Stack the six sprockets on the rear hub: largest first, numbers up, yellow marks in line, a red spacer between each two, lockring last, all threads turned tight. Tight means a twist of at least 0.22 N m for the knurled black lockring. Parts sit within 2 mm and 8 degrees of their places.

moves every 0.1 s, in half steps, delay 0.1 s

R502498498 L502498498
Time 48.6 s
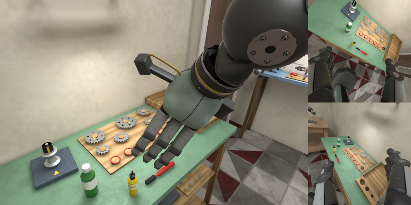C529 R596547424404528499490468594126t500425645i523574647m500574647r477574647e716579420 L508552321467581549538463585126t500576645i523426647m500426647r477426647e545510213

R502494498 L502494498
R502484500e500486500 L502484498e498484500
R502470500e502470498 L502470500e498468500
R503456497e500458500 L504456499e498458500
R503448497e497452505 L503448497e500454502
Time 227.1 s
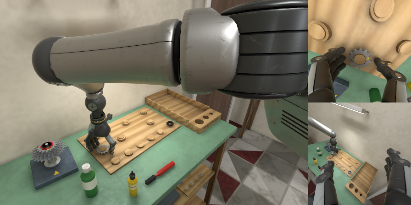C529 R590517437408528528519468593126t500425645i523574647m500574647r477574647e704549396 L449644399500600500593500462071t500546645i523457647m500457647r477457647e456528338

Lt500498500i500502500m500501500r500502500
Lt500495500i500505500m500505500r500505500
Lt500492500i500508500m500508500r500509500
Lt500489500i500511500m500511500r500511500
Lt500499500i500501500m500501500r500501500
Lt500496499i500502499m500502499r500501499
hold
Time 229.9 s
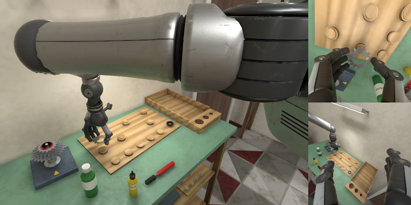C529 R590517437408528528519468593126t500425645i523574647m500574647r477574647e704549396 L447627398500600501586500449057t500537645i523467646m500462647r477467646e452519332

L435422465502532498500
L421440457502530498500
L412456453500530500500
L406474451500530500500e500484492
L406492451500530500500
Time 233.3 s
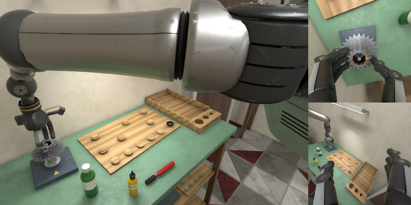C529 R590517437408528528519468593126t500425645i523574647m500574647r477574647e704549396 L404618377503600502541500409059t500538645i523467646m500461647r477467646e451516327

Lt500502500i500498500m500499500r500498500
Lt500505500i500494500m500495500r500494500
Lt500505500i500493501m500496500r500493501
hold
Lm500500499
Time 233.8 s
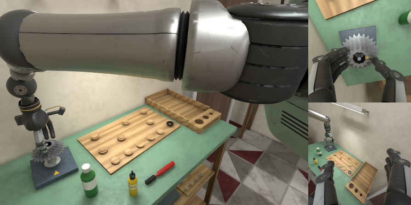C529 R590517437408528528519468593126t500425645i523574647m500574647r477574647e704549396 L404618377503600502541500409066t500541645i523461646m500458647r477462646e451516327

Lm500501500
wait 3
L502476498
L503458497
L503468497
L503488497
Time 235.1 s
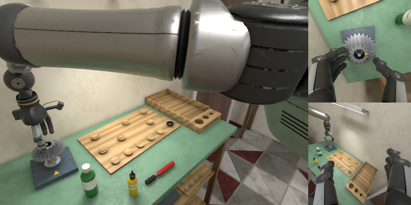C529 R590517437408528528519468593126t500425645i523574647m500574647r477574647e704549396 L404612377503600502541500409068t500543645i523459647m500458647r477459647e450514326

Lt500510502i500485500m500491501r500480500
Lt500521503i500465498m500479502r500468498
Lt500526501i500453490m500473500r500451487
Lt500522498i500459486m500477498r500461486
Lt500513498i500477488
Lt500509498i500485489r500489493
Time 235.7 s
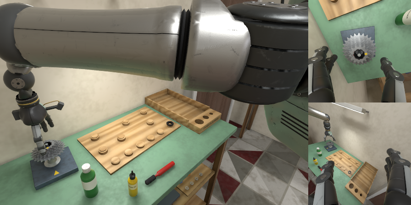C529 R590517437408528528519468593126t500425645i523574647m500574647r477574647e704549396 L404612377503600502541500409118t500567647i523412640m500432648r477412639e450514326

Lr500492494
Lt500503499m500499500
L518488508t500497499m500504500
L549472526500498500500t500493499m500508500
L574466541500496500500t500490499m500511500
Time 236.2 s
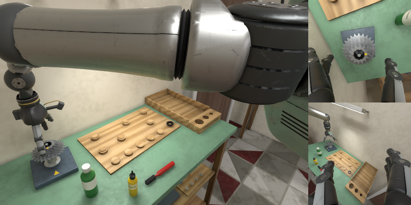C529 R590517437408528528519468593126t500425645i523574647m500574647r477574647e704549396 L405611378503600502541500409126t500575645i523398630m500427647r477398630e450514325

L588474547t500490500m500510500e502482500
L593484552498496500500t500490500m500510500
L596488555500496500500t500492500m500511500
L593492554500496500500t500493500m500511500
L593494554500496500500t500494500m500511500
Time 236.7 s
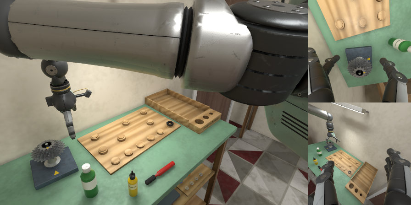C529 R590517437408528528519468593126t500425645i523574647m500574647r477574647e704549396 L425606390502600501543500410102t500562645i523398629m500442647r477398630e450510325

L596496555t500493500m500511497
L595500553500498500500t500493499m500512492e515494552
L595502551500496500500t500492499m500512488
L593502554500496500500t500491499m500511487
L593506552500496500500t500491496m500504493
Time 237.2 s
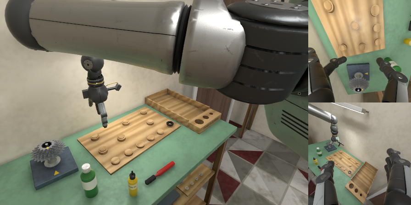C529 R590517437408528528519468593126t500425645i523574647m500574647r477574647e704549396 L453606406501600501547500412071t500551645i523398629m500463640r477398630e453509336

L593506552t500491492m500503495
L593508554500498500500t500491490m500503498
L591510552500496500500t500491487e540502571
L591512552500496500500t500491490
L591514552500496500500t500493499i500501501m500508497r500501500
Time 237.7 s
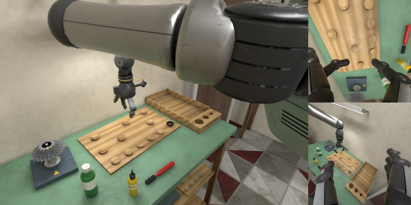C529 R590517437408528529519468593126t500425645i523574647m500574647r477574647e704549396 L476608419501600500549500413051t500539637i523398629m500470631r477398630e462511353

L593518552t500504504i500500499m500501500r500500499
L593522552500496500500t500502500r500499499
L591526552t500499497i500499499
L589530551502496502500t500498498i500498498m500503499r500499500e573518566
L584534550t500493498i500500499m500512495r500505505
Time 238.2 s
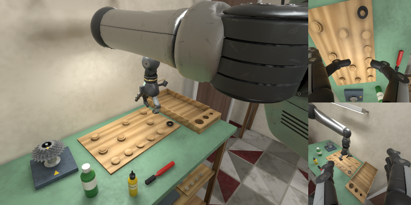C529 R590517437408528529519468593126t500425645i523574647m500574647r477574647e704549396 L503614435501600499552499415044t500534631i523401632m500472630r477397629e477516372

L582540548500498500500t500499499i500497497m500499500r500501500
L574552541500496500500t500499499
L565564535i500496496m500492503
L546564525502496502500i500496496
L525554513r500499500
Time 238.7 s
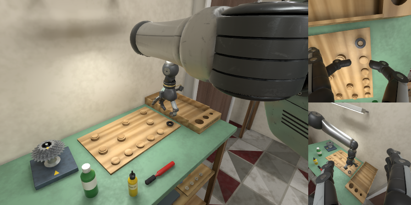C529 R591517437408528529519469593126t500425645i523574647m500574647r477574647e704549396 L523626447500600499555499417039t500531629i523402633m500474630r477399630e500525385

L509536502i500494494r500500501
L500518498r500500501
L497506497
L499500496500500500500i500496496
hold
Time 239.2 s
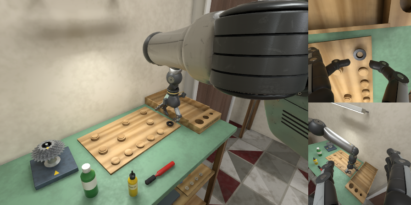C529 R591517437408528528519468593126t500425645i523574647m500574647r477574647e704549396 L528636450500600500556500417042t500531629i523401632m500471631r477397629e506531387

Lr500499499
hold
hold
Li500496496r500498498
L495498495
hold
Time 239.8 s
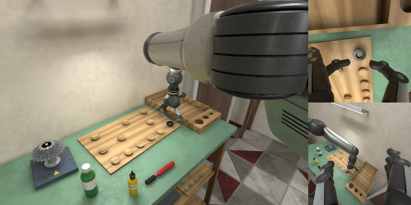C529 R591517437408528528519469593126t500425645i523574647m500574647r477574647e704549396 L528637450500600500556500417042t500531629i523402633m500471631r477399631e507531387

hold
L497502497i500496496
L497524497
L500546498
L502542498500498498500
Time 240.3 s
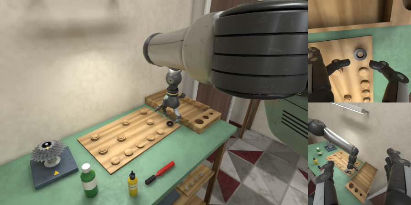C529 R591517437408528528519468593126t500425645i523574647m500574647r477574647e704549396 L527639450500600500556500417042t500531629i523402633m500471631r477399631e507533387

L500522498i500496496
L497508497502500500500
L497502497
hold
Li500496496
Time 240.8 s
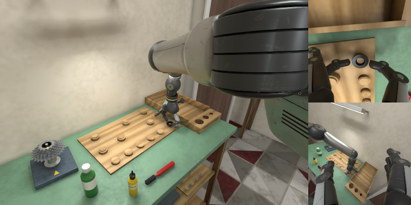C529 R591517437408528528519469593126t500425645i523574647m500574647r477574647e704549396 L527645450500600500557500418042t500531629i523402633m500471631r477399631e511537387

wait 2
Lt500496500i500495495m500504500r500498498
Lt500494500m500505500
Lm500505500
Lt500496500m500505500r500498498
Lt500502500m500501500
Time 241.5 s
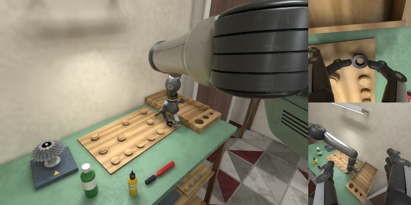C529 R591517437408528528519469593126t500425645i523574647m500574647r477574647e704549396 L528645450500600500557500418035t500527629i523402633m500475631r477399631e511537387

Lt500500499i500496496m500504498r500499499
Lt500498498i500499499m500505497r500501501
Li500501501m500505498r500503502
Lt500496499i500502501r500504503
Li500501501
Li500501501m500505499r500506504
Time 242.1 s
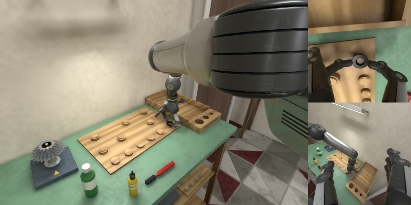C529 R591517437408528528519469593126t500425645i523574647m500574647r477574647e704549396 L527645450500600500557500418033t500527629i523405635m500477630r477404634e511537387

Li500504503r500506504
Li500502501r500506504
L499498496r500505503
L499494496i500501500
L499486496i500504502
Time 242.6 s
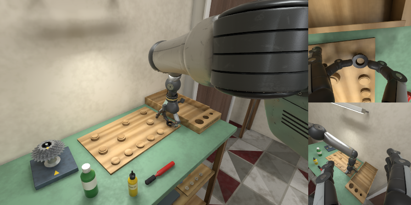C529 R591517437408528528519469593126t500425645i523574647m500574647r477574647e704549396 L527645450500600500557500418033t500527629i523407637m500477630r477411639e511537387

L499480496t500496498i500505503m500506498
L499476496t500495498i500506504m500507498r500503502
L499476496i500506504r500506503e499482506
L499482496i500507504m500508497r500507504
L499488496
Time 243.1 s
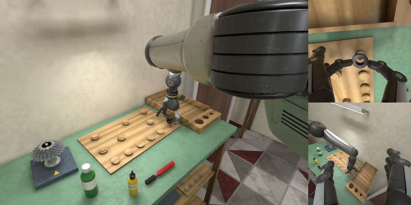C529 R591517437408528528519469593126t500425645i523574647m500574647r477574647e704549396 L527640450500600500557500418032t500527629i523415642m500477631r477416642e508534387

Li500504502r500505502
Li500504502
hold
hold
L492470493
L483442487
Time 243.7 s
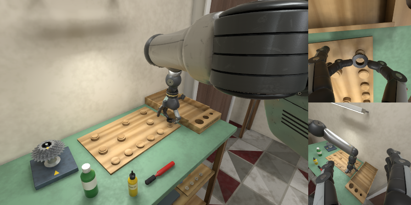C529 R591517437408528528519469593126t500425645i523574647m500574647r477574647e704549396 L527640450500600500557500418032t500527629i523421645m500477631r477422645e507533387

L462426475
L443422461
L427430454
L417442448e423456455
L411454445
